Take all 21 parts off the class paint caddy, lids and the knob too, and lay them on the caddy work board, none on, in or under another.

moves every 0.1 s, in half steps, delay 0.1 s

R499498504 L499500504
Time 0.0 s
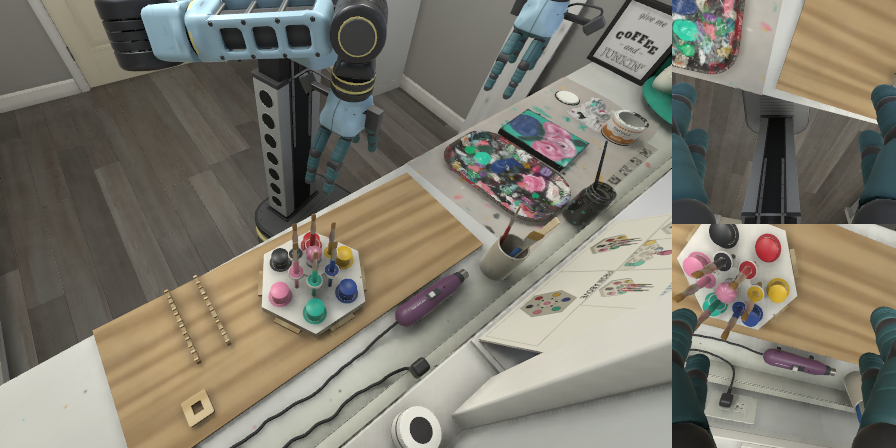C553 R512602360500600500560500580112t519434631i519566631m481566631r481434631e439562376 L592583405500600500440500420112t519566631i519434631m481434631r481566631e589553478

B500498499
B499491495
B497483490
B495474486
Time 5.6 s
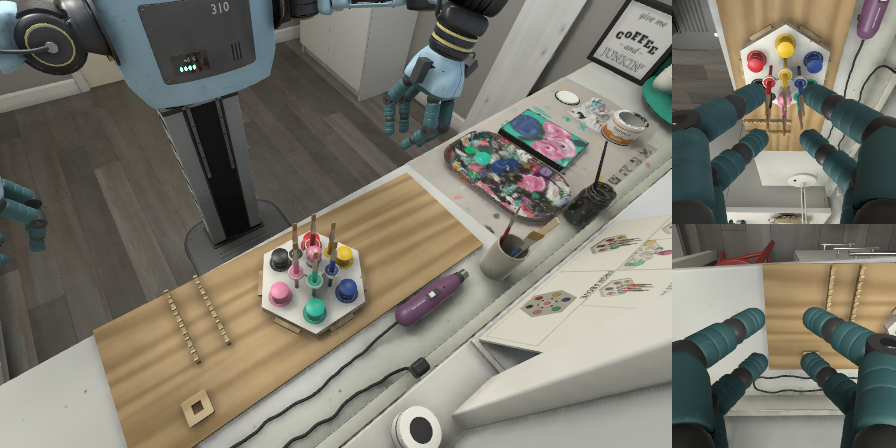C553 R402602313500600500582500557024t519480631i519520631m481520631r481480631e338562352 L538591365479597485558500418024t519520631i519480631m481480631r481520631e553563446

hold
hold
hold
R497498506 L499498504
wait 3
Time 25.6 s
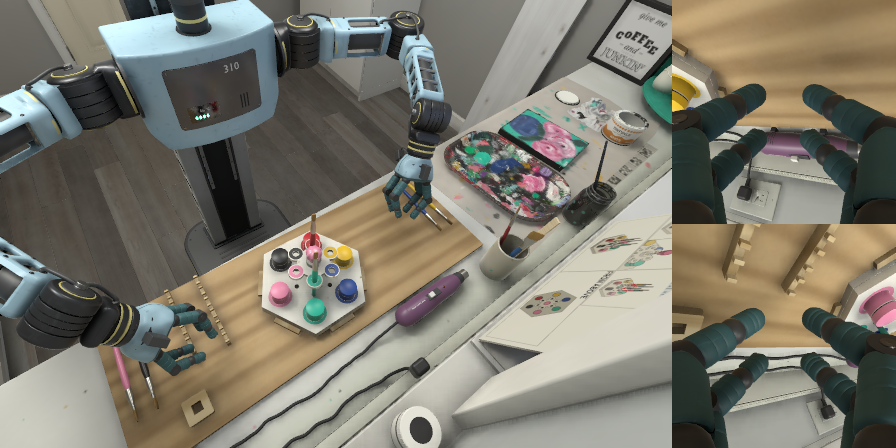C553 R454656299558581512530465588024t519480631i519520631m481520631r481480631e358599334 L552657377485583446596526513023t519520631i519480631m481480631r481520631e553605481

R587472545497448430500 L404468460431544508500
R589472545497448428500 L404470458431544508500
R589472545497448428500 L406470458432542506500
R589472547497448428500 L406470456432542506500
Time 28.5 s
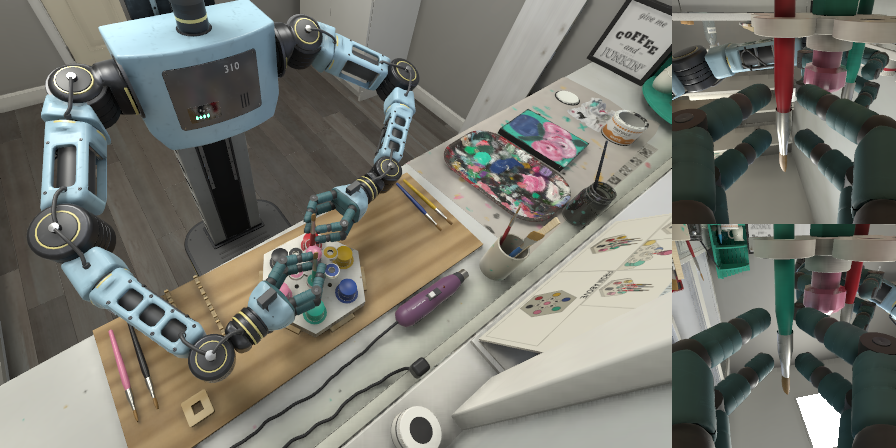C553 R501641327567500574426500567015t519484631i519515631m481515631r481485631e403624330 L502641350430500428572500430015t519515631i519484631m481483631r481516631e552627464

R497492504t500504500i500495500m500495500r500505500 L498492502t500496500i500504500m500504500
R498456502t500504500i500495500m500494500r500501500 L498466502t500496500i500504500m500504500r500495500
R498414502t500501500i500497499m500497499r500503499 L498434502t500501500i500499500m500504500r500495500
R498376502t500504498i500493496m500493496r500508496 L497398504t500499500i500504499m500503499r500496499
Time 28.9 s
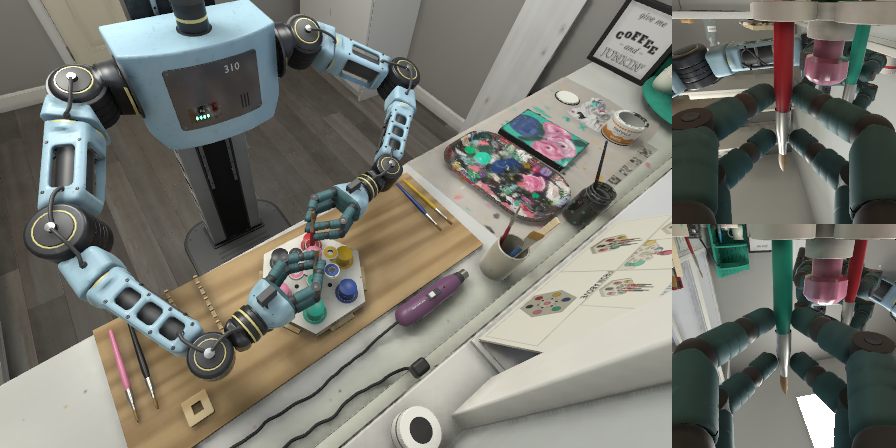C553 R501637327567500574426500567008t519487631i519512632m481512632r481487632e402623329 L502638350430500428572500430009t519512631i519487631m481487631r481511631e553626464

R498360502t500505498i500491496m500492496r500511496 L497374504t500496498i500509496m500508496r500493496
R494360499502502502500t500505498r500510496e486436487 L499362504t500495498r500493496
R487378496502506509500i500493497 L503366505502498498500i500507497
R464434485504520525500 L518404511514492499500i500506498m500507498r500493497
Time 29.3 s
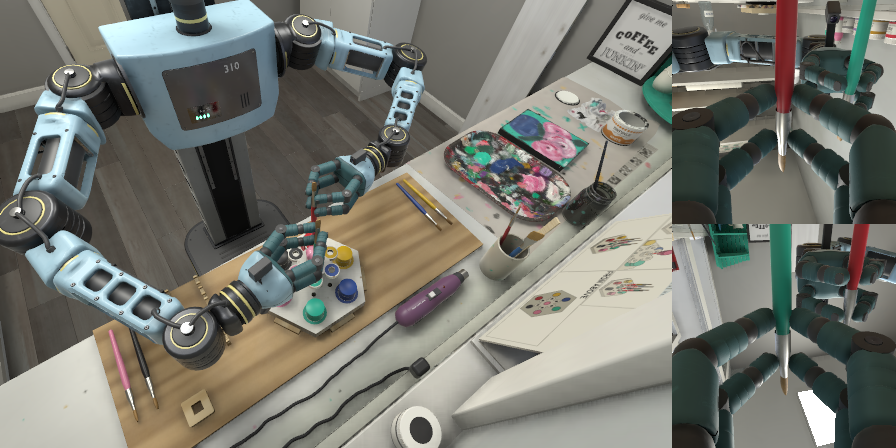C553 R501613327568501573427499568007t519488631i519511631m481511631r481488631e398614327 L502617351430501428572500430007t519511630i519488630m481488630r481511631e555617465

R442492475503532539500 L537454521527482497500
R421542463504542554500 L559512533543472496500
R412566459503548562500 L576554542556464496500
R410580457504550566500 L587578546564458495500
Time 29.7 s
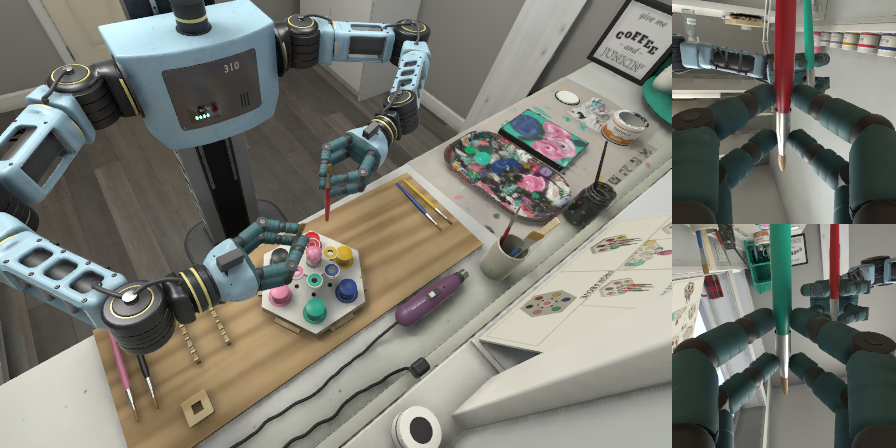C553 R491613322579518559444481581007t519488631i519511631m481511631r481488631e383606326 L509611354439516422580511440007t519511630i519488631m481488631r481511631e556605471

R411584455504552566500 L593586548568456494500
R413584455504552568500 L595590546570456495500
R413584455504552568500 L595592546570456495500
R415584456504552568500 L595592546570456493500
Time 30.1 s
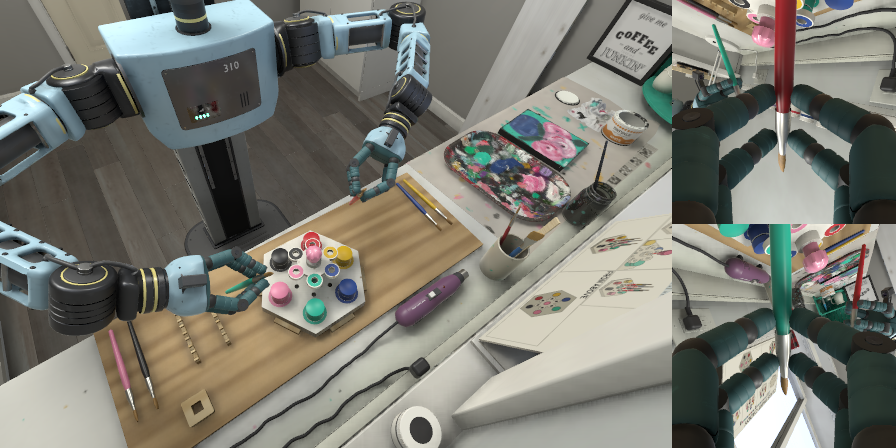C553 R476628313580550534484463592007t519488631i519511631m481511631r481488631e366600330 L526627362460549422592527470007t519511630i519488631m481488631r481511631e553599481

R415584454504552568500 L593592546570456493500
R415584454503552570500e495468507 L594592544570454493500
R415584452503552570500e510468500 L594592544570454493500e509474451
R417584452503552572500 L594592544571456491500
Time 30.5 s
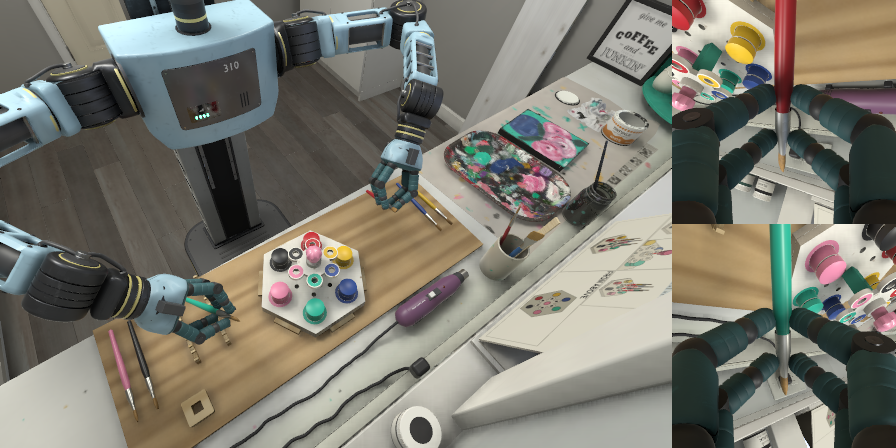C553 R460644305561578513529463588007t519488631i519511631m481511631r481488631e359595334 L543644371481579441595529508007t519511630i519488631m481488631r481511630e553597480

R417586452503552572500 L594592544571456491500
R417586452503552572500e550488481 L592594543570458493500
R419586455504550568500e557500478 L588594541568458494500
R430582461501544559500e557518476 L573586534558466494500
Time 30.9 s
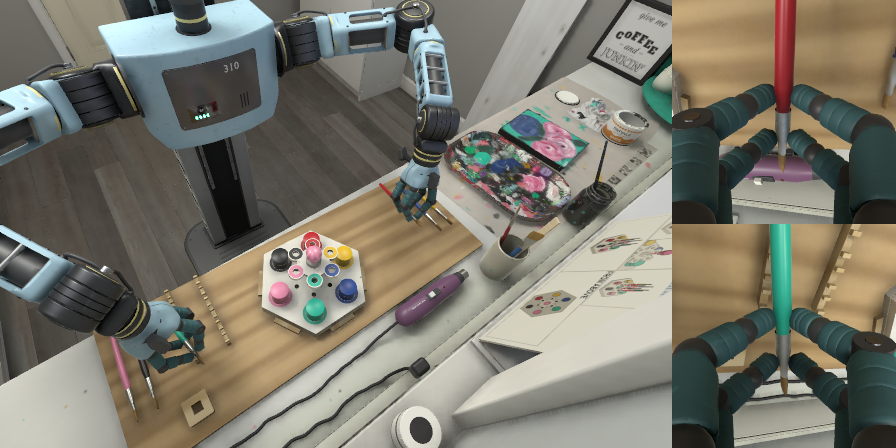C553 R445660296526597501567481572007t519488631i519511631m481511631r481488631e364591332 L560660379495597475590515542007t519511630i519488631m481488631r481511630e555593469

R447574470502534547500 L552576526544474494500
R468560484501520529500 L527560517525486496500
R485544495 L510544510
R494524501 L501524504504498499500
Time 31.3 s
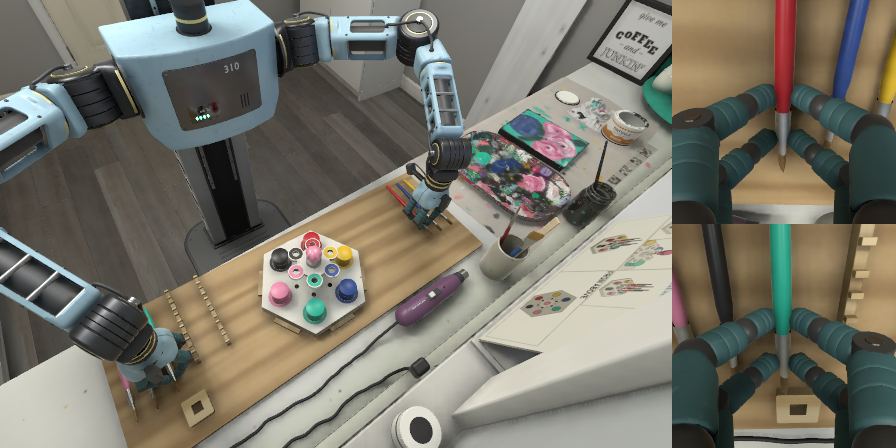C553 R436673290501600500582499557007t519488631i519511631m481511631r481488631e372594329 L569673383499600499582501557007t519511630i519488631m481488631r481511630e555594456

hold
hold
hold
R500500502t500504498i500495498m500495498r500506497 Lt500497499i500506498m500505498r500496499
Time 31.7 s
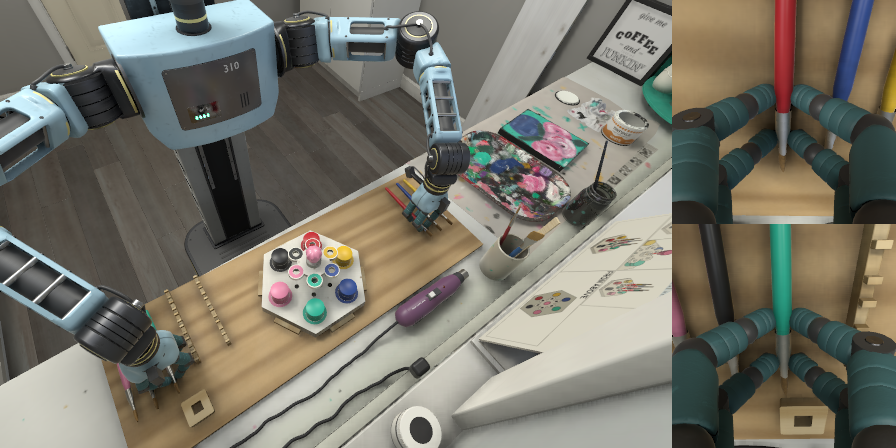C553 R435675290500600500582500557007t519488631i519511631m481511631r481488631e373595328 L570675383500600500582500557007t519511630i519488631m481488631r481511630e555595455

Rt500501499i500498499m500498499r500502499 Lt500499499i500502499m500502499r500498499
R502498502t500499500i500501500m500501500r500499500 Lt500501500i500499500m500499500r500501500
R502494502t500497500i500503500m500503500r500497500 Lt500503500i500497500m500496500r500503500
R504468503t500495500i500505500m500505500r500495500 L498500502t500505500i500495500m500494500r500505500
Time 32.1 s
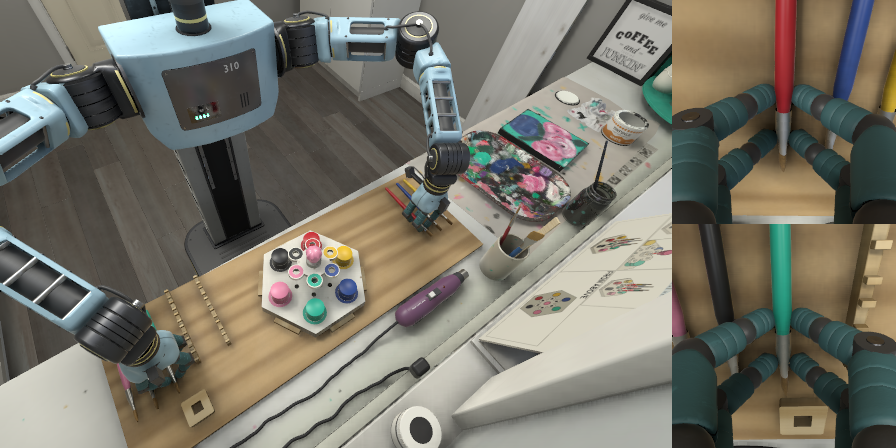C553 R435675290500600500582500557009t519487631i519512631m481512631r481487631e373595328 L570675383500600500582500557009t519512630i519487631m481487631r481512631e555595455

R509438508500502500500t500494500i500507500m500507500r500493500 L498494502t500506500i500493500m500493500r500508500
R533418529500504500500r500495500 L498464502i500493501m500494501r500508501
R564414550500506500500 L500432502i500496500r500505500
R591420572500508502500 L500418502i500499500m500499500r500501500
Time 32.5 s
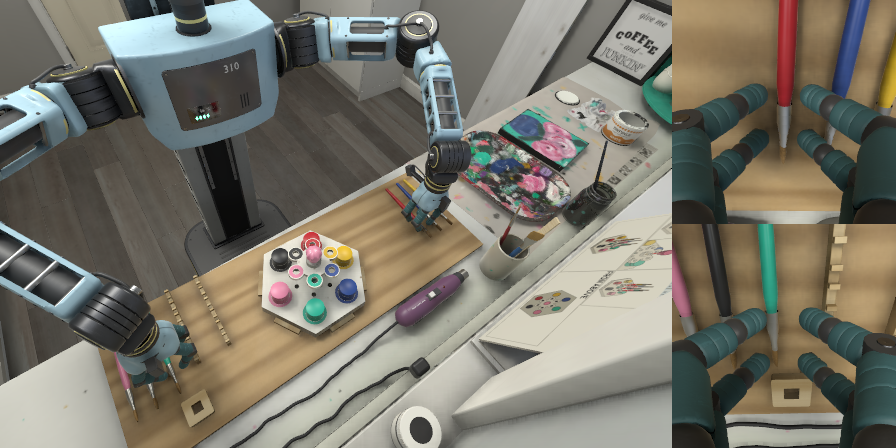C553 R439665293500600500583500556022t519481631i519518631m481519631r481481631e373592329 L569672383500600500582500557022t519519630i519481631m481480631r481519631e555594455

R607428583500510500500 L500428502t500500501m500501500
R614432588500512500500e586458499 L500454502i500501500
R616434588502512500500
R614434588502512500500
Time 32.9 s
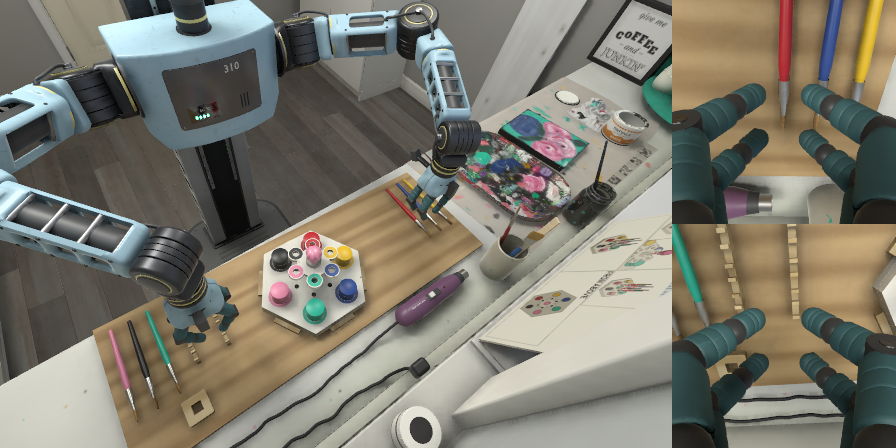C553 R458652307500600499586501550023t519480631i519519631m481520631r481480631e383586329 L569661383500600500582500557022t519519631i519480631m481481631r481519631e555591457

R616436588502512498500
R616438590500510498500
R618444591500510498500
R618460591500510498500
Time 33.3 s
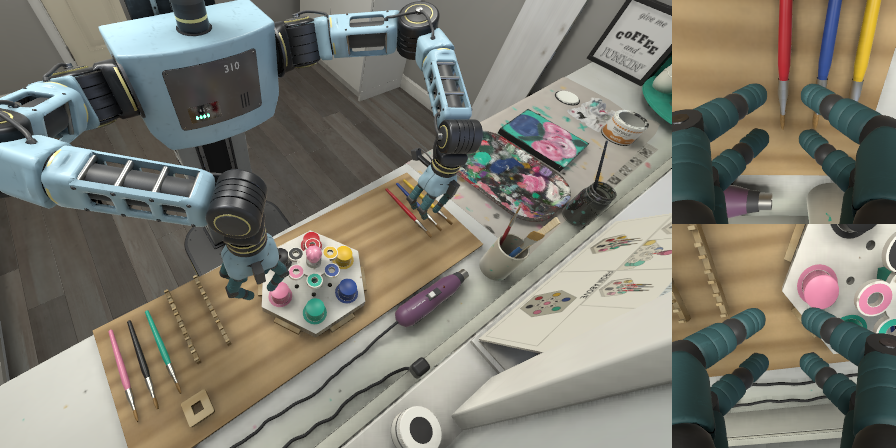C553 R479640322499600500590501544023t519480631i519519631m481520631r481480631e401579331 L570661384500600500582500557022t519519631i519481631m481481631r481519631e555590457

R616480588500510498500
R596508573500508498500
R569530553
R538544527
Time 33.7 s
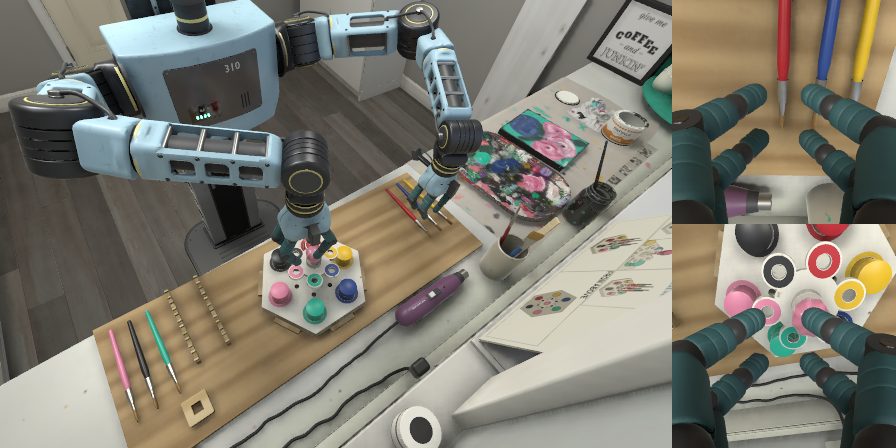C553 R498638337499600500592501539023t519480631i519519631m481520631r481480631e420578338 L570661384499600500582500557022t519519631i519481631m481481631r481519631e555590457

R512546510
R500532500
hold
hold
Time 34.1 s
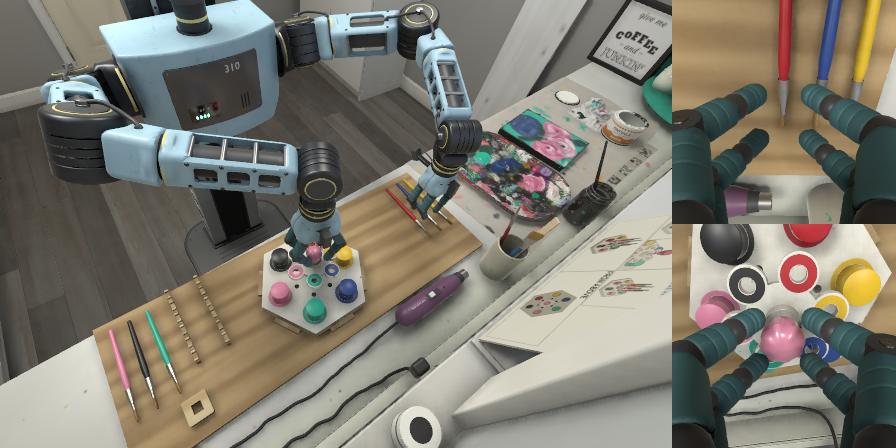C553 R502645339499600500592501539023t519480631i519519631m481520631r481480631e425581340 L570661383500600500582500557022t519519631i519481631m481481631r481519631e555590457

R498500502
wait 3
R496500499 L496498499
hold
R496500499 L496498499
L496498499
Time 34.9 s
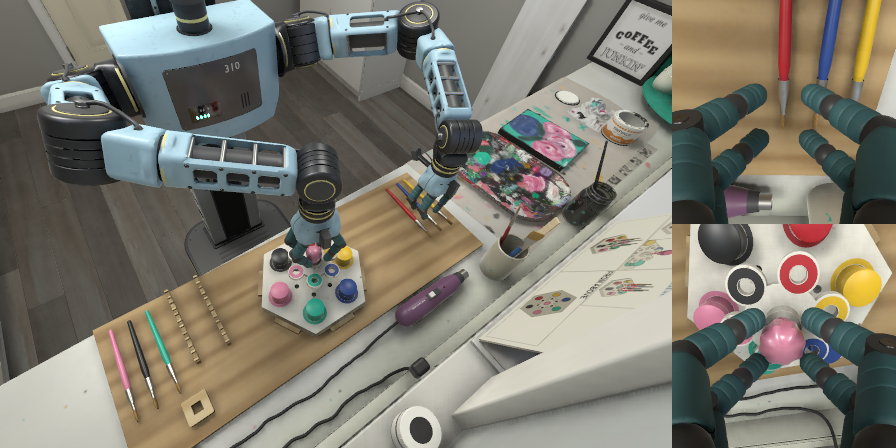C553 R502645339500600500592500539023t519480631i519519631m481520631r481480631e425581340 L570661383499600500582500557022t519519631i519481631m481481631r481519631e555590457

hold
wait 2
R496498499500496500500t500504500i500495500m500495500r500505500 L492498497498502502500t500512500i500488500m500488500r500511500
R496498499500492500500 L487500492493502505500t500524500i500476500m500476500r500523500
R496498499500488500500t500504500i500495500m500495500r500505500 L480502488490504508500t500533500i500467500m500467500r500533500
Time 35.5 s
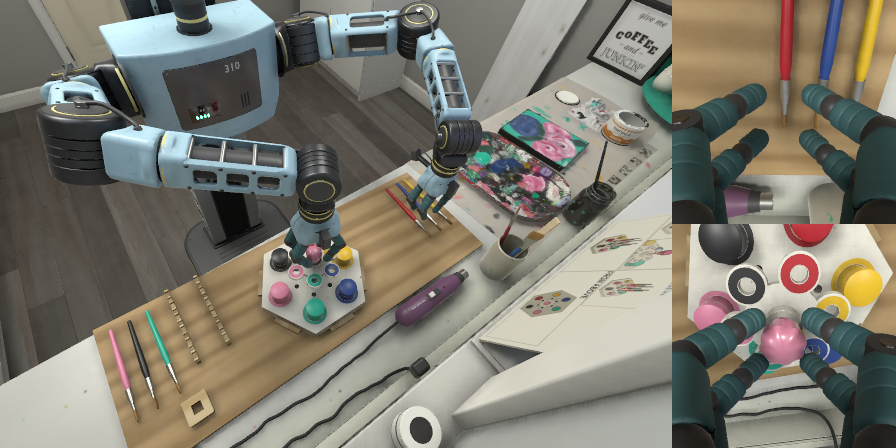C553 R501645339500600500592500539021t519481631i519519631m481519631r481481631e425581339 L569661383499600500582501557026t519521632i519479631m481479631r481521631e555590457

R498500502500484500500t500504500i500495500m500495500r500505500 L476502485488504510500t500533500i500464500m500464500r500536500e500500500
R498500502500480500500t500504500i500495500m500495500r500505500 L467504480485504514500t500523499
R498500502500474498500t500504500i500495500m500495500r500505500 L460502474481506517500
R498498500500458498500t500499500i500500499m500498500r500500499 L453498469476506520500m500495499
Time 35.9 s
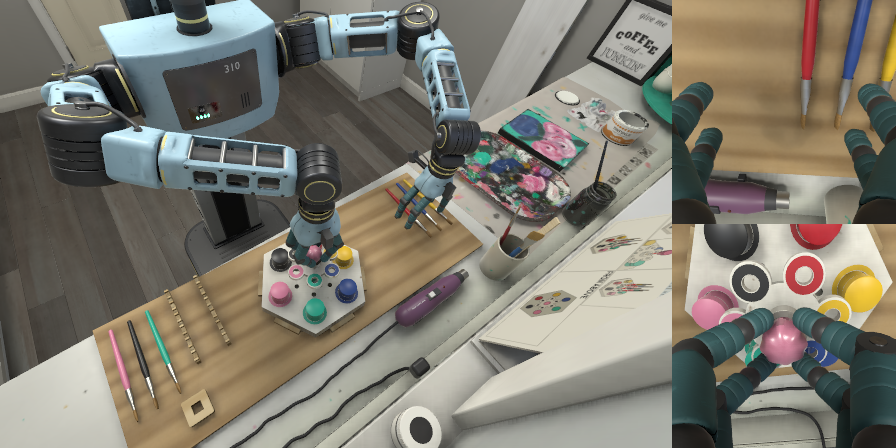C553 R501645339499600500588501548011t519486631i519513631m481513631r481487631e425582339 L565661380493600493583509555104t519561632i519441632m481441632r481559632e555591458

R498498500500438500500t500504499i500492497m500493497r500508497 L451496467471506523500
R496498501500408500500t500509496i500484493m500486493r500516493 L453492469471506523500
R496498501500382500500t500511495i500481491m500483491r500518491e501510496 L455488469474506522500
R496498499500364500500t500512495i500480491m500482491r500519491 L458486474476504520500
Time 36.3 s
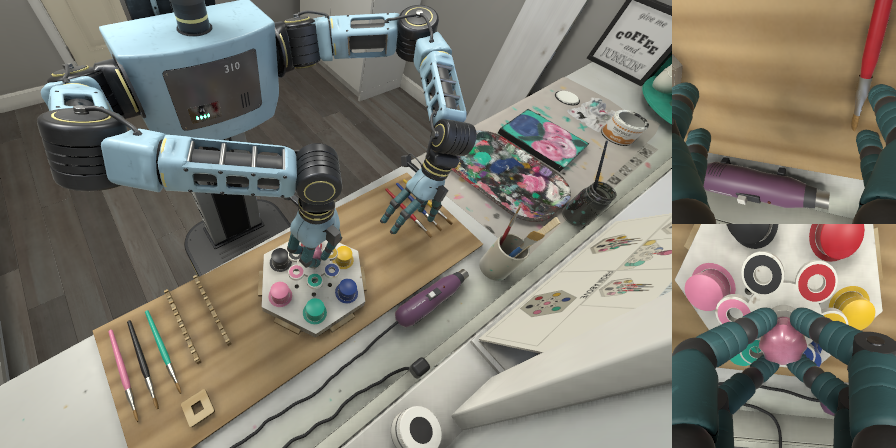C553 R501645339500600500566500575006t519489630i519511631m481509630r481489630e425583339 L557661374480596479583528548112t519564631i519435631m481436631r481564631e556593460

R498498502500356500500i500480490m500482491r500519491 L460484476476502520500
R498496502500356498500 L461480479476502522500
R496496499500356498500t499510495m500482491 L461474479476502522500
R498496500500356498500 L463472481476502522500
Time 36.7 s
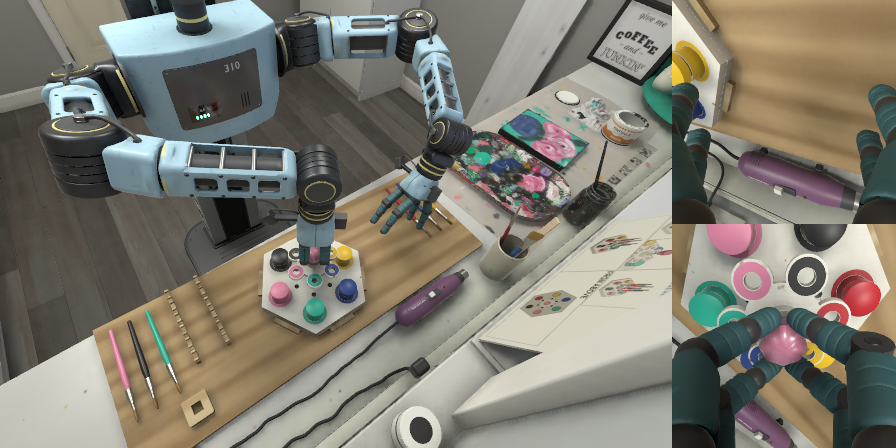C553 R501645339500600500487500599003t520491630i519510630m481508630r481491630e425585338 L550658369468588466579545542112t519564631i519435631m481436631r481564631e556596463

R498496500498354498500 L462468483476502522500
R498498500498354498500 L464464483473502524500
R498498502498354500500 L464460485473502526500
R498496502500356500500 L466456488473502526500
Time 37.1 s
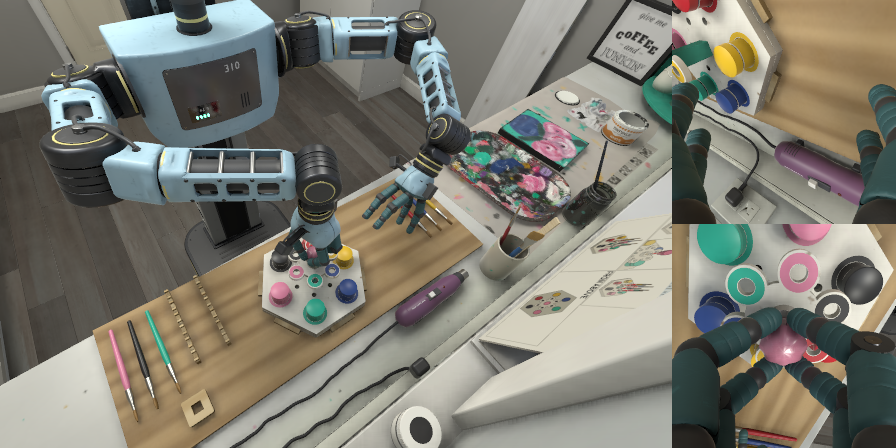C553 R501645339500600500415500552002t520491629i519510630m481508630r481491630e424588337 L543653365456577454573560533112t519564631i519435631m481436631r481564631e556598466

R498496502500356500500 L470454488473500524500
R498498500500356498500 L475456491476500522500
R498496502500354498500 L477456492478500520500
R498498502500354498500e502504500 L479452494478500522500
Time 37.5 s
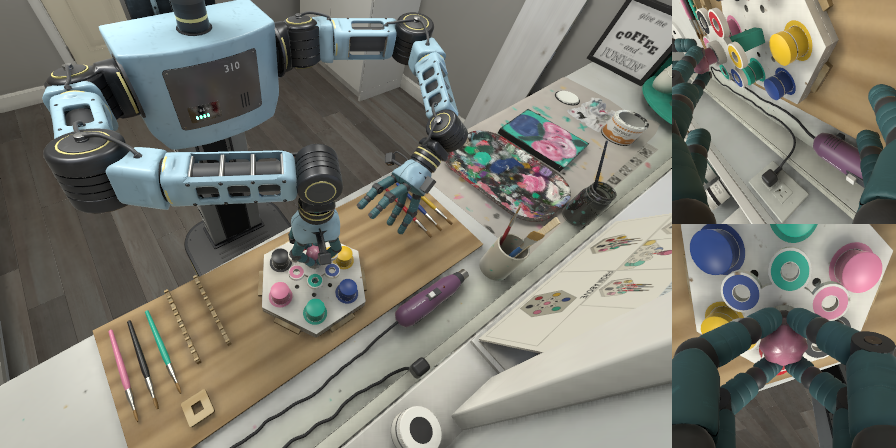C553 R501645339500600500405500467002t520491629i519510630m481508630r481491630e425591336 L538645363446562443563575522112t519564631i519435631m481436631r481564631e556601469

R498498502500354500500 L481448494475498524500
R498496502500356498500 L482446497476498522500
R498496502500356498500 L486446499476498522500
R498498502500356498500 L488444500476496522500
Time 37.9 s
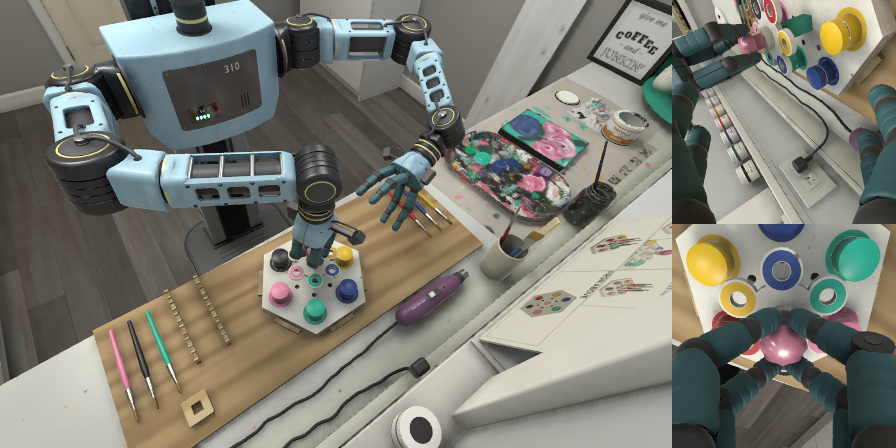C553 R501645339500600500466500406002t520491629i519510630m481508630r481491630e425592336 L535636361439546435552585511112t519564631i519435631m481436631r481564631e556603473

R498498502500354500500 L492442501476496522500
R498496502500354500500 L494444501478496520500
R498496502500356500500 L496452501481496517500
R497498504500356500500 L496466501485498514500
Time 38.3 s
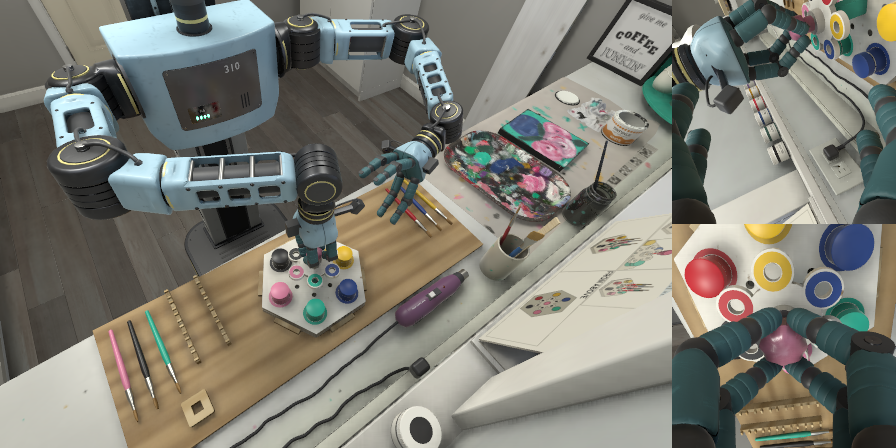C553 R501645339500600500552500414002t520491629i519510630m481508630r481491630e425593336 L533626361436528428541591500112t519564631i519435631m481436631r481564631e555604476

R497498504500364500500 L495476503490498508500
R498498502500404500500
R496498501502450500500
hold
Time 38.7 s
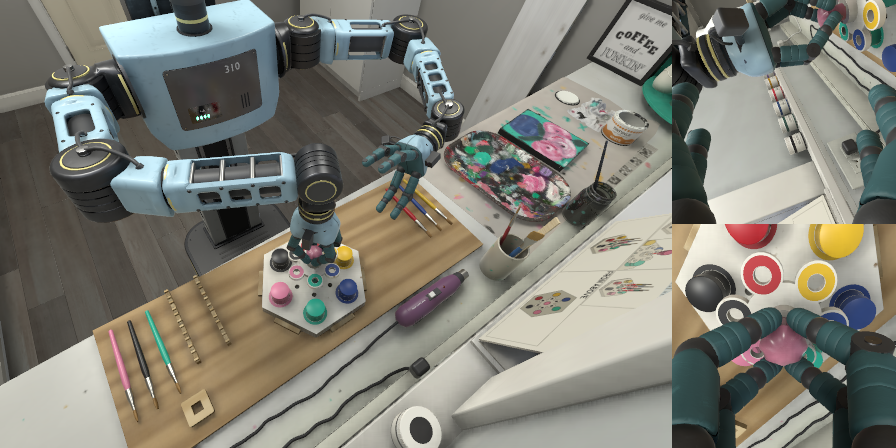C553 R502645339500600500597500477002t520491629i519510630m481508630r481491630e425595336 L533621361436519426535594494112t519564631i519435631m481436631r481564631e555605477

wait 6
L496498501
hold
hold
R495498503500506500500t499508496i500483491m500485492r500516492
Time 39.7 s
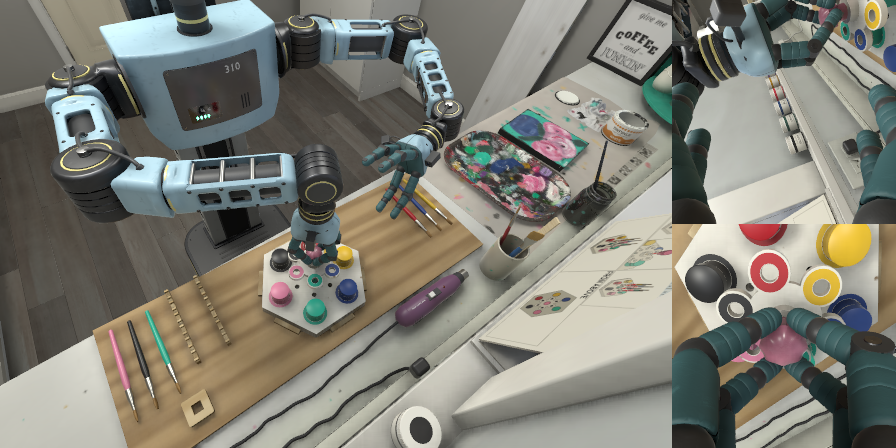C553 R501645339500600500599500484002t520491629i519510630m481508630r481491630e425595336 L533621361436519426535594494112t519564631i519435631m481436631r481564631e555605477

R495498503500512500500t499501499i500493496m500495496r500506496 L498496502
R496498501500516500500t499493501i500505500m500506500r500494500 L498484502495500505500
R496498501500522500500t499491502i500509501m500510501r500490501 L499470504488498510500
R498496502500542500500t499491502i500509501m500510502r500490502 L503454505483494515500
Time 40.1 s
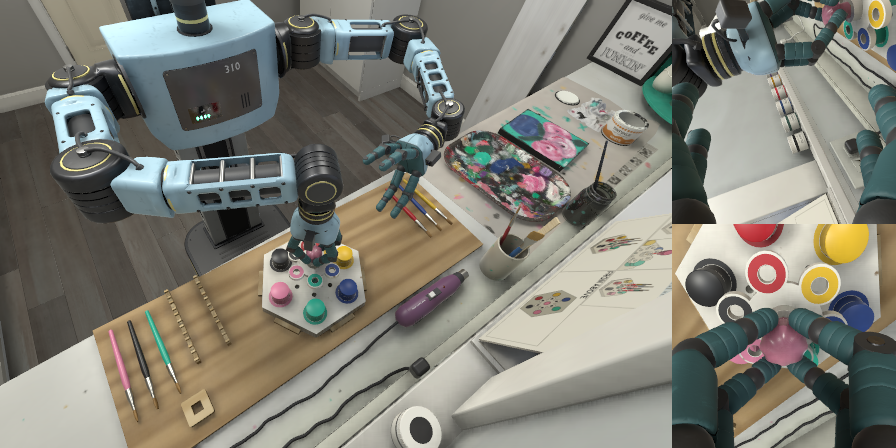C553 R501645339500600500597500478008t519487630i519512630m481511630r481489630e425595336 L533619361436517425533594492112t519564631i519435631m481436631r481564631e555605478

R498498502500566500500i500508501m500510501r500491501 L505444505478492518500
R498498502500598500500t500499500i500504500m500505500r500497500 L509440506478492520500
R496500499500622500500i500501500m500501500e500488502 L511444506480492521500
R496498499498638500500i500499500m500498500r500501500 L513444506480492519500
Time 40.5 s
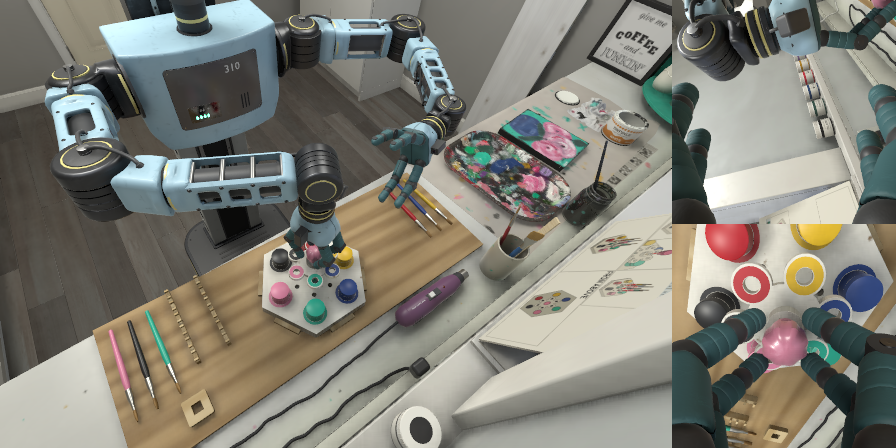C553 R501645339499600500578501438023t518481631i519520631m481521631r481480631e425595336 L535609362438501422523596482112t519564631i519435631m481436631r481564631e554606480

R498498500498644500500 L513442506478490518500
R498498502500646500500 L517442507478490520500
R498498502500646500500 L521444508480488521500
R496498499500646500500 L525444509480488521500
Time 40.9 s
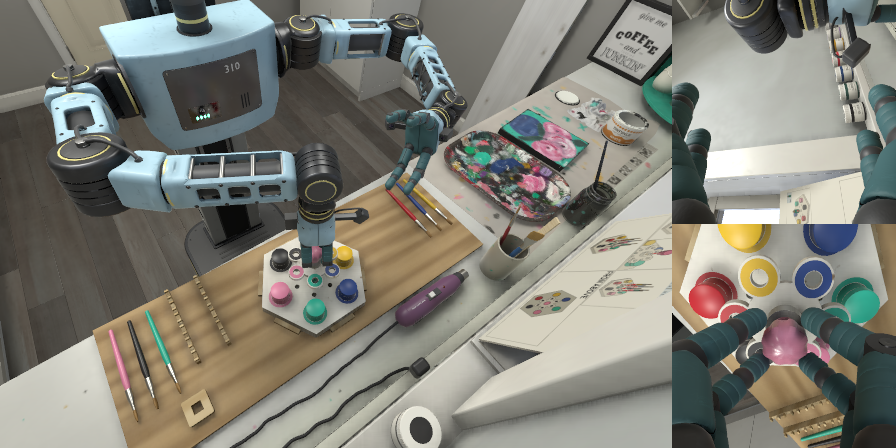C553 R501645339499600500502500400022t518481631i519519631m481519631r481481631e425592336 L538599363444484419513595472112t519564631i519435631m481436631r481564631e553606482

R496500499500646500500 L525446509480486521500
R498500502498646500500 L527446509480486521500
R498500502498646500500 L529450507482486521500
R498498502500644500500 L533454506482486521500e502496502
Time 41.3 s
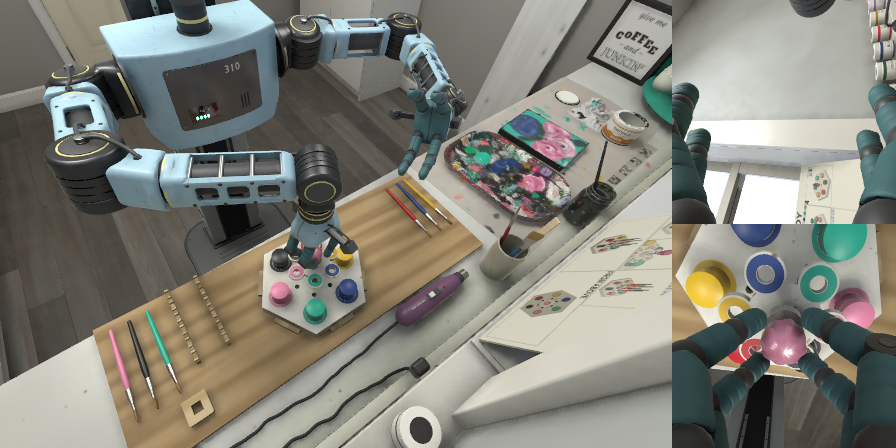C553 R501645339500600500423500436022t518481631i519519631m481519631r481481631e425591336 L543589364453468418504592461112t519564631i519435631m481436631r481564631e552607484

R498498502500644500500 L536458505484484521500
R498498500500646500500 L536462501484482519500
R498498502500646500500 L539466499488482520500
R496498501500646500500e503486505 L541472497490482521500
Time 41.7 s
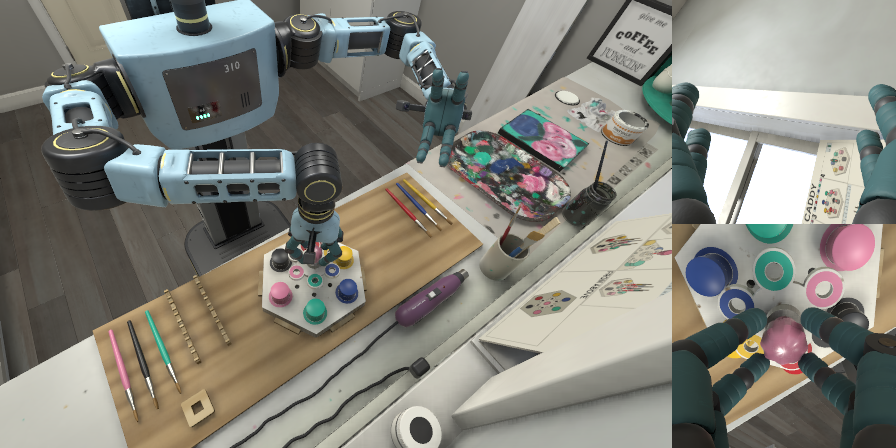C553 R502645339500600500402500520022t518481631i519519631m481518631r481481631e425589336 L551582365466455417497588453112t519564631i519435631m481436631r481564631e552606485

R496498501500646500500 L545478496492480521500
R496498499500646500500 L548488493496478522500
R498500502500646500500 L551496489500478522500
R498500500500644500500 L548508484506478521500
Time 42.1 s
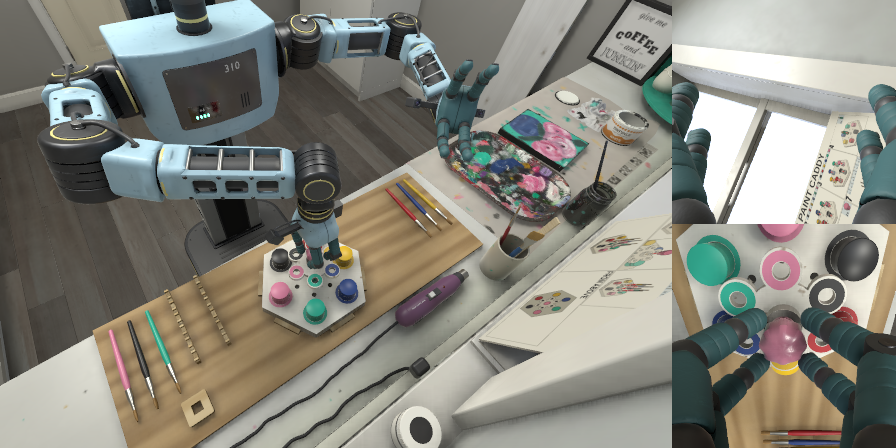C553 R501645339500600500454500589022t518481631i519519631m481518631r481481631e424587337 L560579364482448416492586449112t519564631i519435631m481436631r481564631e552607485

R498498500500644500500e506482509 L544516484511480518500
R498498500502646500500 L533522486514484515500
R496498501502646500500 L525522488514488511500
R498500502500646500500 L516518493513492508500
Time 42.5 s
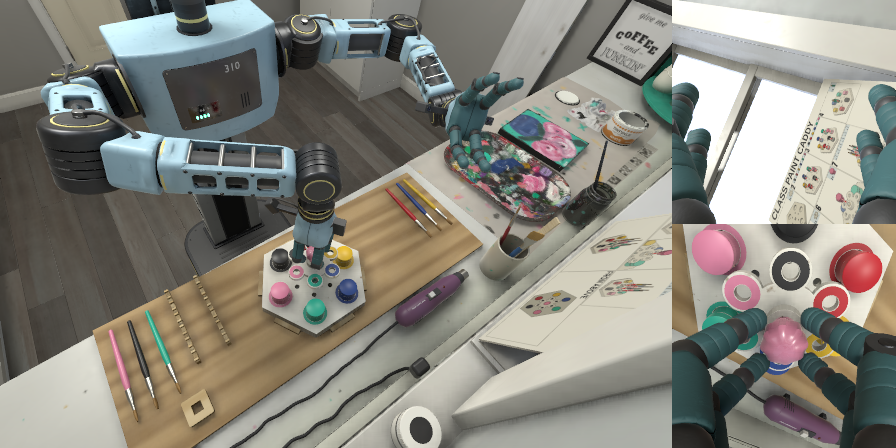C553 R501645339500600500540500592022t518481631i519519631m481519631r481481631e425584338 L568582361497452412488587453112t519564631i519435631m481436631r481564631e553607484

R496498501500638500500 L509512494509494506500
R498498502500596500500 L505506497
R496498499500548500500 L500502500
R498498500
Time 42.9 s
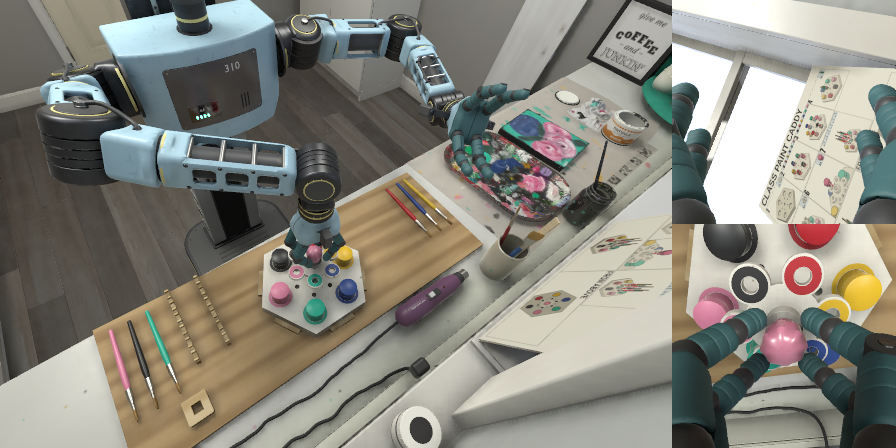C553 R501645339500600500591500541022t518481631i519519631m481519631r481481631e425581339 L570584359502457410487589457112t519564631i519435631m481436631r481564631e553607484

hold
hold
R496500501500494500500t500505500i500495500m500495500r500505500 L498502498502498500500
R496500501500490500500 L503508496506498503500
R498500502500488500500t500505500i500495500r500505500 L509520494513496506500
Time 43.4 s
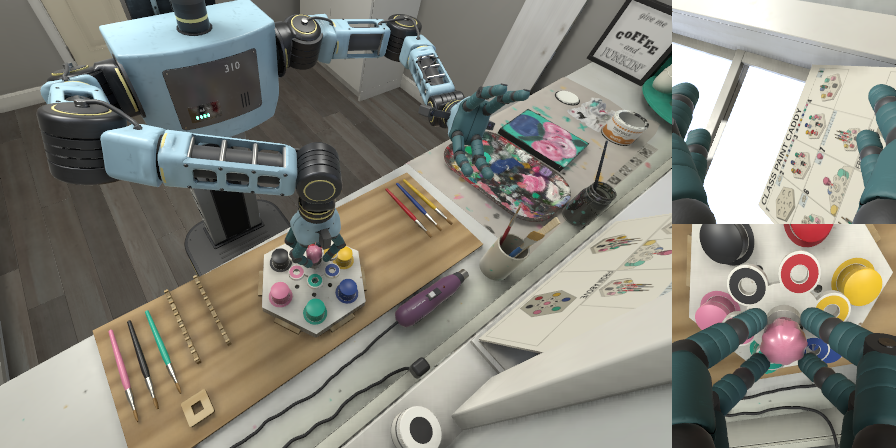C553 R501645339500600500592501539020t518482631i519518631m481518631r481482631e425581340 L571585359502457410487589457112t519564631i519435631m481436631r481564631e553607484

R498498502500486498500t500505500i500495500m500495500r500505500 L514534490521494510500
R498498502500480498500t500505500i500495500m500495500r500505500 L519556487530492512500
R498498502500472500500t500503500i500495500m500500501r500501500 L519572485540492513500
R498500502500458500500i500498499m500498499r500503499 L515582486544492514500
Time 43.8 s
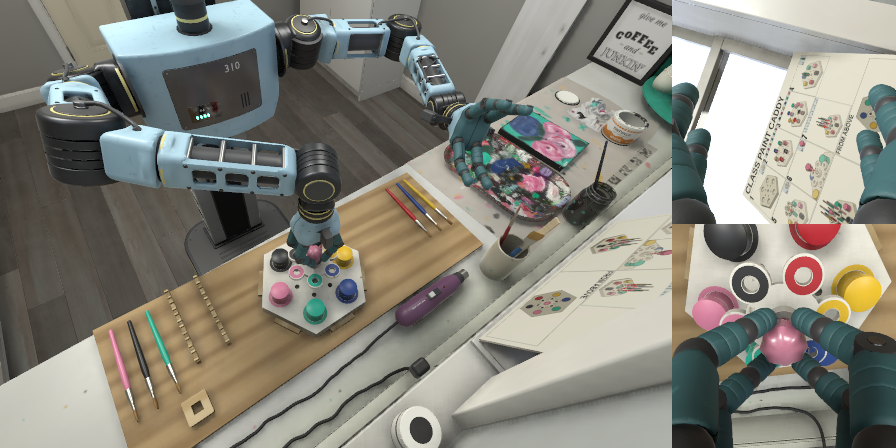C553 R501645339500600500588500547008t518488631i519512631m481513631r481487632e425581339 L573591358507468406483593467112t519564631i519435631m481436631r481564631e552607484

R498500502500438500500t500506497i500491496m500490496r500511496 L510582490546494515500
R496500499500408500500t500511495i500484492m500483492r500519492 L501582494548496513500
R496498499500380500500t500510495i500486493m500486493r500517492 L497580495548500513500
R498498502500364500500t500510496i500484493m500484493r500517492 L488574498546502513500
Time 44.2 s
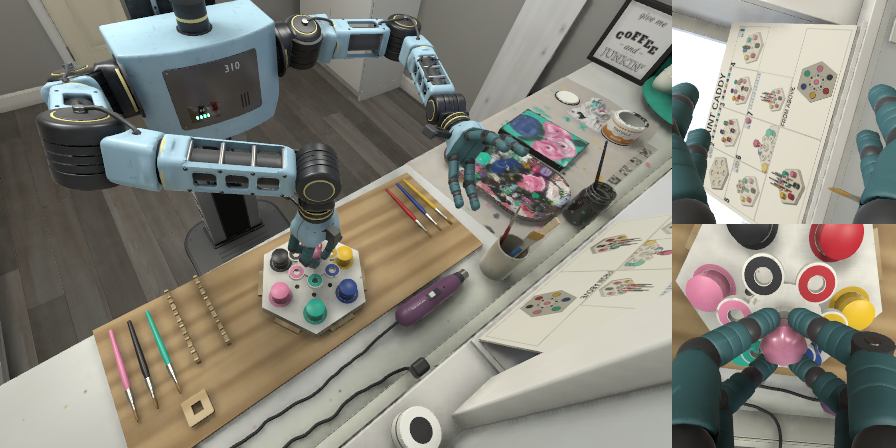C553 R501645339500600500566500575003t519491630i519510630m481510630r481488631e425583339 L576606355512495401476597492112t519564631i519435631m481436631r481564631e552607485

R498496502500358500500t499511495i500483492m500483492r500518491 L482568497546504515500
R496496501500356498500t499512495i500481491m500481491r500520490 L476562498546504515500
R496496501500356498500 L472558497546506515500
R498496502500356498500 L466550498545506512500
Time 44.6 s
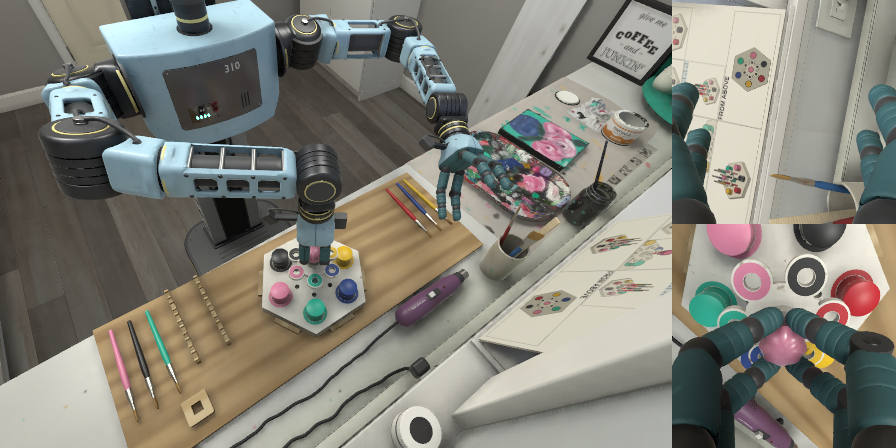C553 R501645339500600500487500599000t520492630i519509630m481508630r481490631e425586337 L574620355510524403468593520112t519564631i519435631m481436631r481564631e553608483

R498496502498354500500t499512494i500481490r500520490e504508501 L464546499545506512500e510492465
R498496502498354500500 L459538503546506515500
R498496502500354498500 L456534506548506517500
R498496502500356498500 L453528512548506517500
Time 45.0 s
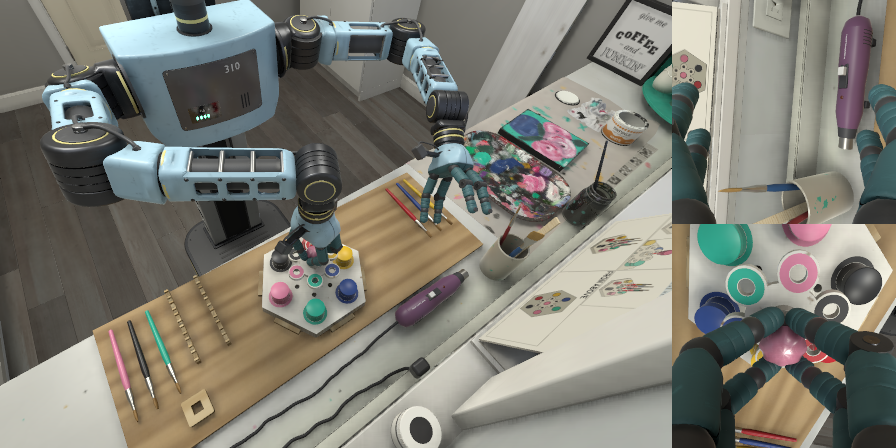C553 R501645339500600500415500552000t520493630i519509630m481508630r481491631e425588337 L568629355503550413462581545112t519564631i519435631m481436631r481564631e554607478

R498496502500356498500 L452524516546504517500
R498496502500356500500 L453518524546500517500
R498498502500354500500 L454516528546498517500
R498496502500354498500 L455512534546498517500
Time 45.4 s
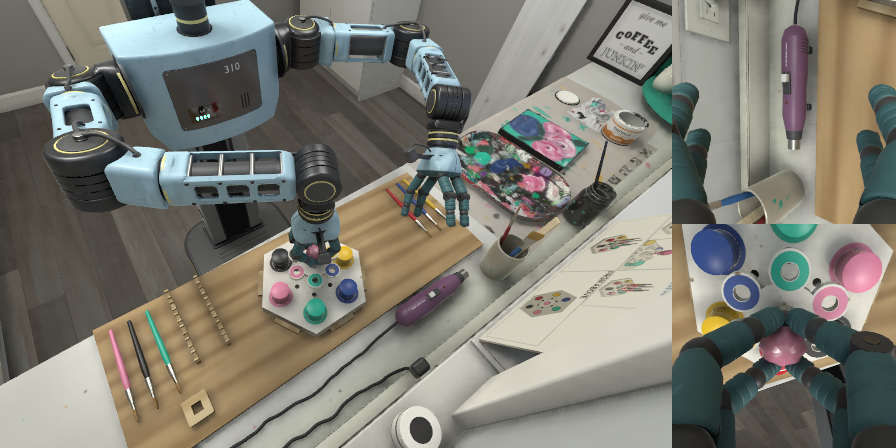C553 R501645339500600500406500467000t520493630i519509630m481508630r481491631e425590336 L560635357495572431455561566112t519564631i519435631m481436631r481564631e556605472

R496496501500356498500 L458508539546498517500
R498496502500356498500 L459504545546496515500
R498496502500356500500 L461500548546494513500
R498496502500354500500e504500503 L460496552547494511500
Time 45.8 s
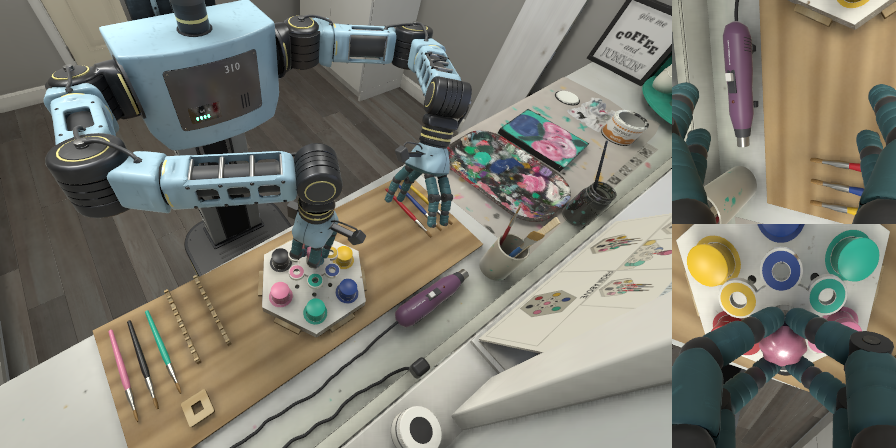C553 R501645339500600500466500406000t520493630i519509630m481508630r481491631e425592336 L553637365488587453449536578112t519564631i519435631m481436631r481564631e556603466

R496496501500354500500 L464492554547494511500
R496496501500354498500 L469490549543494508500
R496496501500356498500 L476488542536494505500e498476475
R496498501500356500500 L483490527524496502500e499480486
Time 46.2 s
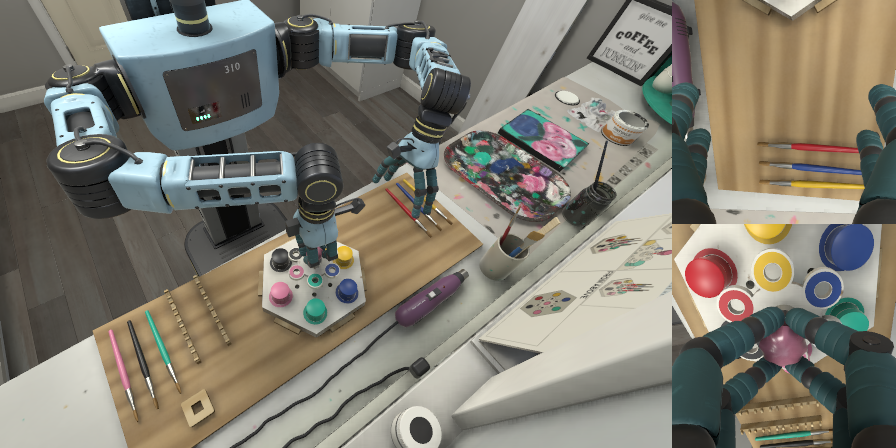C553 R501645339500600500552500414000t520493630i519509630m481508630r481491631e425593336 L547637374484596478445510583112t519564631i519435631m481436631r481564631e556601462

R495498503500364500500 L489494516
R497498504500404500500 L494498509506500501500
hold
R496498501500484500500
